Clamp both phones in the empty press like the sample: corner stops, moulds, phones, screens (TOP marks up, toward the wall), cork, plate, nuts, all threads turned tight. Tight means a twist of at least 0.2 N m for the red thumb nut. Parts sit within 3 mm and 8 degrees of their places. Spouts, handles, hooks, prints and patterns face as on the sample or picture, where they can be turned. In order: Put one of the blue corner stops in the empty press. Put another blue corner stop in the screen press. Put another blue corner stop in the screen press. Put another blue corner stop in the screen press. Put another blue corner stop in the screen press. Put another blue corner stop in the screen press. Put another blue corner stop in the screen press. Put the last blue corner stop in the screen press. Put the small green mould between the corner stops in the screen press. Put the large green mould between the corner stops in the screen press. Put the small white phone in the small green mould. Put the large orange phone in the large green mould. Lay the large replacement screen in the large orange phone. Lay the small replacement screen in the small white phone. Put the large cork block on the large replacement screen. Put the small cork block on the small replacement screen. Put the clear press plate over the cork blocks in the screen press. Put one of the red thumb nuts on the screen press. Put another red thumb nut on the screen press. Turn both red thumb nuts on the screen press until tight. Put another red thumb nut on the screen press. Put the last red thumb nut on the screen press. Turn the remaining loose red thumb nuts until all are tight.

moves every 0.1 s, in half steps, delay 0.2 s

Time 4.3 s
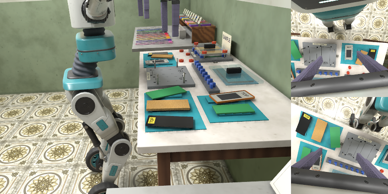C524 R526549515500600500479500598128e473500465 L501541602500600500478500598128e486483675

hold
B500500498
B500500494
B500500488
B500500481
B500500474
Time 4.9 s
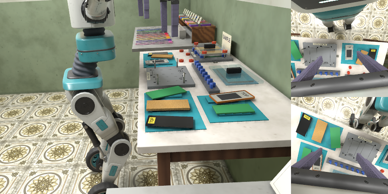C524 R525549513500600500481500598128e470500465 L501541600500600500480500598128e487483674

B500500468
R498500498 B500500463
L500500498 B500500458
B500500452
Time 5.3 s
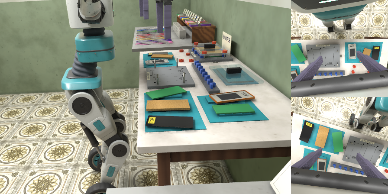C524 R517549504500600500490500599128e458501461 L501541593500600500489500599128e495483668

B500500447
B500500442
B500500437
B500500433
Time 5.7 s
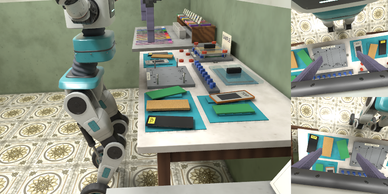C524 R499549488500600500508500600128e437501457 L500541579500600500508500600128e506483655

B500500430
B500500427
R498500500 B500500423
B500500421
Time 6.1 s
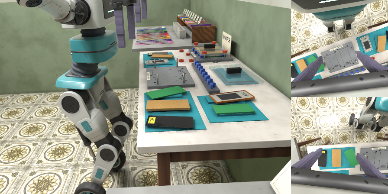C524 R479549476500600500527500596128e408501458 L497541565500600500526500596128e517483637

B500500419
B500500417
B500500416
B500500416
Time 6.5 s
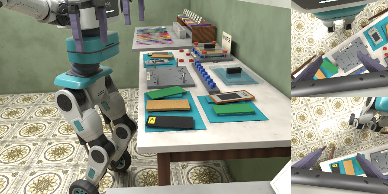C524 R448549467500600500550500587128e376501466 L488541548500600500549500587128e526483613

B500500415
B500500415
B500500416
B500500418
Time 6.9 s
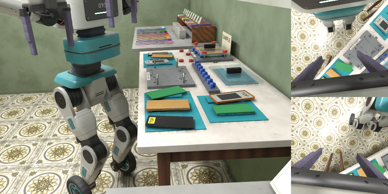C524 R411549465500600500573500569128e345501483 L473541532500600500572500569128e528483586

B500500420
B500500422
B500500424
B500500427
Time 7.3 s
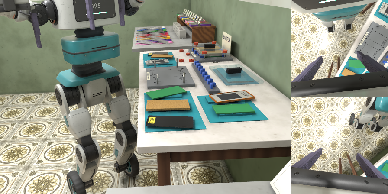C524 R381549472500600500587500549128e321501506 L457541522500600500587500550128e523483561

B500500431
B500500435
B500500439
B500500443
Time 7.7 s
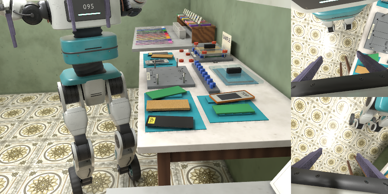C524 R360549482500600500595500532128e305501530 L444541518500600500594500533128e515483541

B500500448
B500500454
R502500498 B500500460
B500500465
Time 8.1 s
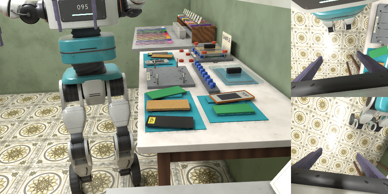C524 R342549496500600500599500515128e297501550 L430541516500600500599500516128e505483527

B500500470
B500500477
B500500483
R502500498 L502500500 B500500489
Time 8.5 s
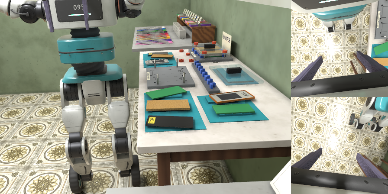C524 R334549503500600500600500507128e293501562 L424541515500600500600500507128e499483520

hold
B509500499
B523500500
B538500500
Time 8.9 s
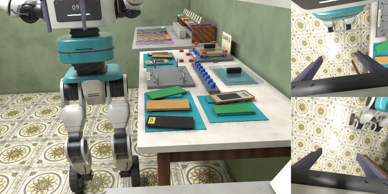C524 R334548502500600499600500506128e293500563 L423541514500600499600500506128e498483518

B545500500
B542500500
B530500500
B513500500
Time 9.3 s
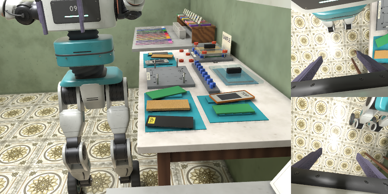C524 R335549485500600500600500506128e294500546 L424541496500600500600500506128e499483500

B501500503
B498500510
B500500517
B503500524
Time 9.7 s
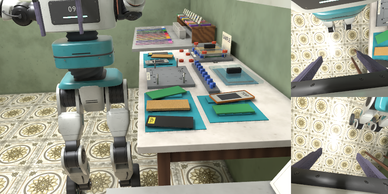C524 R336549481500600500600500507128e295500541 L425541494500600500600500507128e500483498

B504500531
L502500500 B504500538
B505500544
R502500498 B506500549
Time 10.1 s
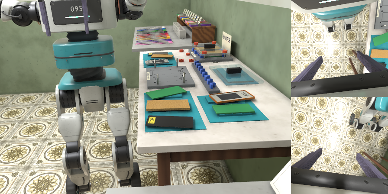C524 R344549472500600500599500516128e298500528 L432541492500600500599500516128e506483504

B506500555
B507501560
B507501565
B508501570
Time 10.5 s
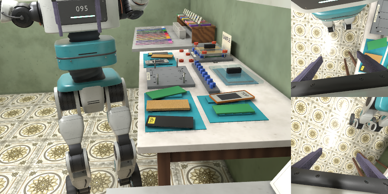C524 R365549455500600500594500534128e307500504 L448541492500600500594500535128e517483515

B508500574
B508500576
B508501578
R502498500 B509501581
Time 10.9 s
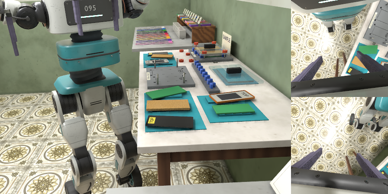C524 R389549442500600500585500552128e325500476 L463541494500600500585500552128e527483533

B509501583
L502500500 B509500584
B509500583
B509501583
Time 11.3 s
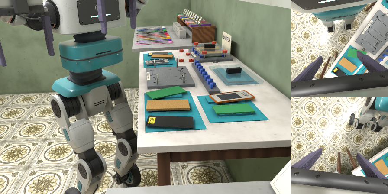C524 R424549433500600500570500572128e353499450 L482541502500600500569500572128e534483555

B509501582
B509501581
B508501579
B508501576
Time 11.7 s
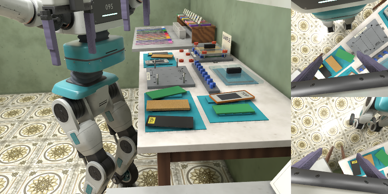C524 R459549433500600500550500587128e386499432 L498541514500600500549500587128e535483579

B508500573
B507500569
B507500564
R498500500 B507500559
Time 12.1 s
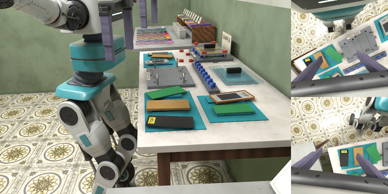C524 R489549440500600500529500596128e418499423 L509541528500600500529500596128e531483600

B506500555
B505501549
R498500500 L498500500 B504501543
B504500537
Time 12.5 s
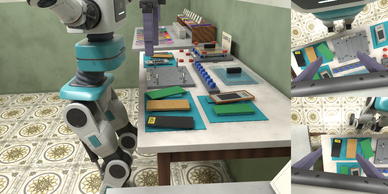C524 R510549449500600500512500599128e443500421 L515541540500600500512500599128e525483614

B503500530
L500500498 B503500523
B502500516
R498500498 L500500498 B501500509
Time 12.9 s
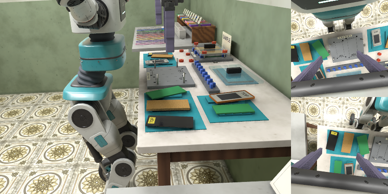C524 R522549457500600500503500600128e458500422 L517541547500600500502500600128e520483622

R498500498
hold
hold
hold
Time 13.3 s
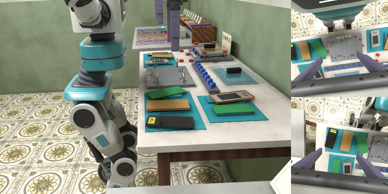C524 R523549458500600500501500600128e460500422 L518541548500600500501500600128e520483623

hold
R500502498500502500500
R502502496502508498500
R505504493504516497500
R507506489505522495500
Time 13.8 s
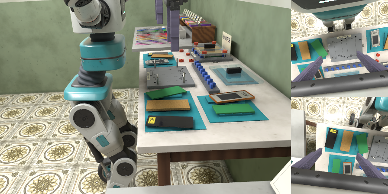C524 R523549457501600501506499600128e459501421 L518541548500600500501500600128e520483623

R512510487507526495500e489522493
R514512486509532493500e487526492
R518516486511538491500e485536490
R520520488513542492500e491542491
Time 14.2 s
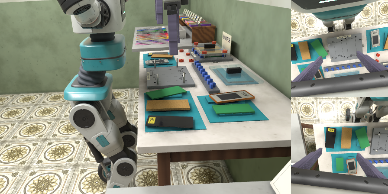C524 R526551454507600506527492596128e457507420 L518541548500600500501500600128e520483623

R524522489515546494500e495548491
R527526495519546496500e501556492
R532532504522546499500e509558495
R537536511524546501500e514560498 Le498498500
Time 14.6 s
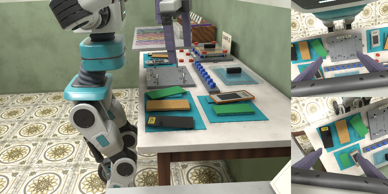C524 R531556453514598514554481582128e456517418 L518541548500600500501500600128e520483623

R538540521526544503500e522562503
R544542538529540508500e536566504
R542546549529534512500e543560509
R541542559526526515500e547548512
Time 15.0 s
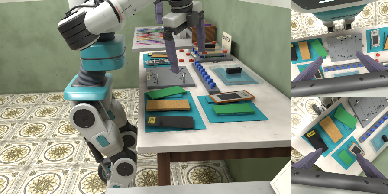C524 R540566458517594530579468552128e461531418 L518541548500600500501500600128e519483623

R538542569522520517500e556542517
R539538577520518519500e564536522
R536536583516514520500e564528524
R534532585512512520500e569518528
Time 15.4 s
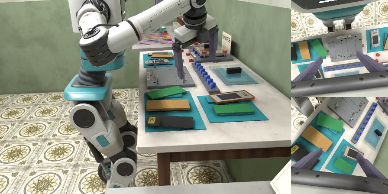C524 R548574472512590542589472535128e474541422 L518541548500600500501500600128e519483623

R532526586508510519500e571508531
R530522586502508518500e572500535
R526520582496508518500e572488537
R525518576492508517500e572478541
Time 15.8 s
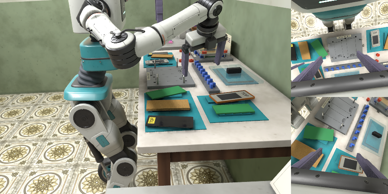C524 R555580490501588547595485527128e490543428 L518541548500600500501500600128e519483623

R522514567486508514500e566468540
R521512559483508510500e559466541
R520510549481510508500e550462538
R520510539479510506500e548454540
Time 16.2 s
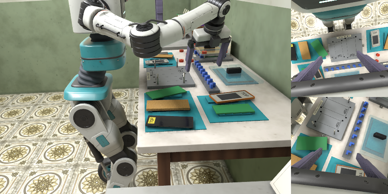C524 R560583506493592538598498522128e505537438 L518541548500600500501500600128e519483623

R519506526478510501500e542454539
R520502519478512499500e536452537
R521500511478512497500e526452533
R522500503478510497500e522454533
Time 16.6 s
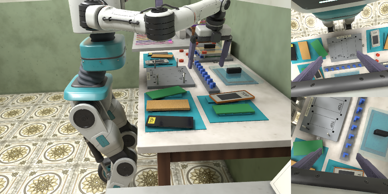C524 R565585512493598521599504512128e514527446 L518541548500600500501500600128e519483623

R522496499480510496500e518458530
R521494494483510494500e515464526
R517494494485510494500e512472522
R515494494487508494500e508474519
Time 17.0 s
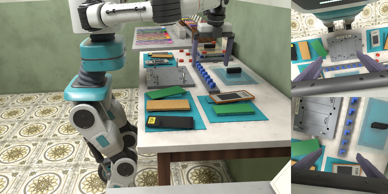C524 R570584512497600507600502504128e519518453 L518541548500600500501500600128e519483623

R511496493490506497500e506482515
R507496495494504497500e503488508
R504498497
R500500500498500500500
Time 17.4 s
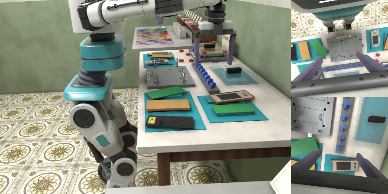C524 R572583511500600501600500500128e520513456 L518541548500600500501500600128e519483623

R500500500
hold
hold
R499506492 L508506501
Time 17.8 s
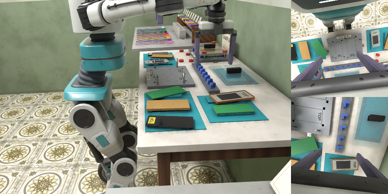C524 R572583510500600500600500500128e520513457 L518541548500600500501500600128e519483623

R500514484500500500460 L518512504500500500460
R500526468500500500460 L533526508500500500460
R500536454502500500460 L547538512500500500460
R500548448 L559552515500500500460
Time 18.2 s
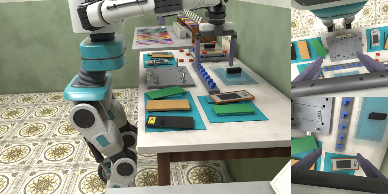C524 R572587505500600500600500500119e519515454 L523545549500600500501500600111e521485624

R500556450500500500460 L567562516500500500460
R500550466500500500460 L573570517500498500460
R501540478500500500470 L573572517500498498478
R501526490 L572572519500500498500
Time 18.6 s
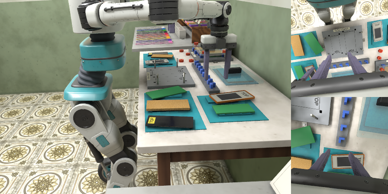C524 R572596497500600501600500500049e515520448 L536557552499600500500500600042e525494627

R500514496 L570572519e514538504
L570574519e512536501
L573572517
L573572517
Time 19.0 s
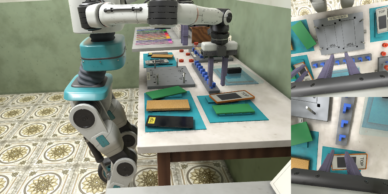C524 R572600495500600501600500500039e515522447 L553575557499600500500500600039e528503627

L569572516
L559572513
L549566512
L533556508
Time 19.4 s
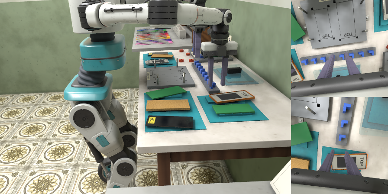C524 R572600495500600500600500500039e515522447 L566589559499600500500500600039e531513625

L518544502
L508530501
L504518500
hold
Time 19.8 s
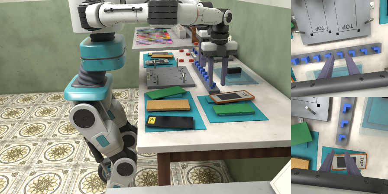C524 R572600495500600500600500500039e515522447 L571600561500600500500500600039e532519624

L500502500
hold
hold
L500506500500498500500
L500512500
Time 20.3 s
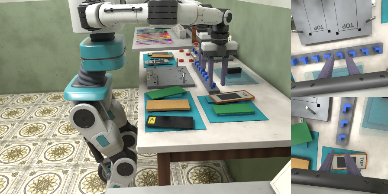C524 R572600495500600500600500500039e515522447 L571600561500600500500500600039e532520624

L500520500
L500524500
L500524500
L500518500
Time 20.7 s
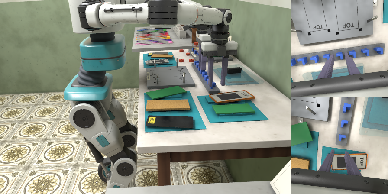C524 R572600495500600500600500500039e515522447 L571604561500600500500500600039e532522623

hold
L500502500
hold
hold
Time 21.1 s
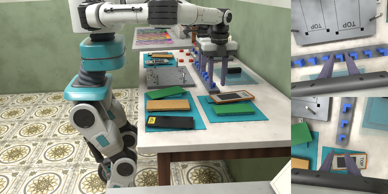C524 R572600495500600500600500500039e515522447 L571607561500600500500500600039e532523623

L500500500500498500481
hold
hold
hold
hold
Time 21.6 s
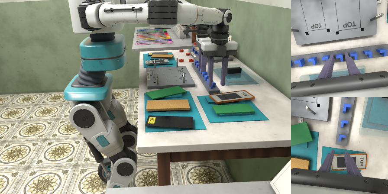C524 R572600495500600500600500500039e515522447 L571607561500600500499500600028e532523623

L500500500500500500494
L500492500
L500476500
L498464500500494500500
L494462499500482500500
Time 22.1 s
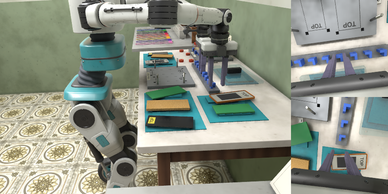C524 R572600495500600500600500500039e515522447 L571605561500600500499500600023e532522623

R500498500 L488472501500456500500
L482486502500426500500e497480510
L477498503500408502500e497482510
R500498500 L475500503500402502500
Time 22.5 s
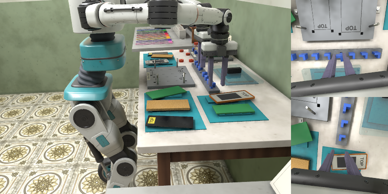C524 R572600495500600501600500500039e515522447 L569598561500600500475500597023e532518625

R500496500 L475500503500400500500
L473500503500398500500
L475500503500396502500
R500498500 L475500503500396502500
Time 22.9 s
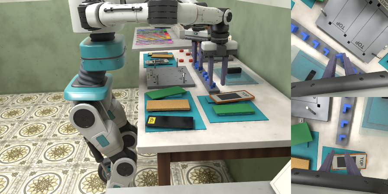C524 R572599495500600501600500500039e515521447 L563598561500600500411500546023e531515627

L473500503500398500500
R500498502 L473500503500398500500e495478507
R500498516 L475500503500398500500
R499500538 L475500503500398500500
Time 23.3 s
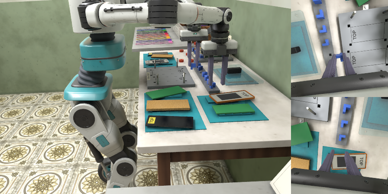C524 R572599496500600501600500500039e515521447 L558598562500600500404500471023e530511629

R499502556 L475500503500396500500
R500504566 L475500503500396500500
R499506554 L475502503500402500500
R500506530 L477504503500412500500e494478499
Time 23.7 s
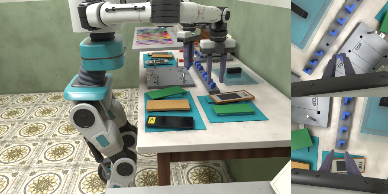C524 R572599505500600500600500500039e519521454 L553598563500600500444500417023e529508631

R501504510 L484510502500436500500
R500502502 L492518499500466500500
L498518500500486502500
L500510500
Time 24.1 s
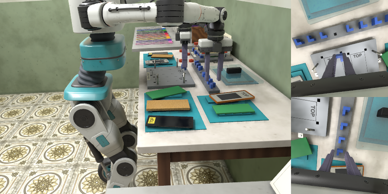C524 R572600510500600500600500500039e521522456 L549600563501600500496500400023e528505630

hold
hold
hold
R502504500498498500500 L502502500500500498500
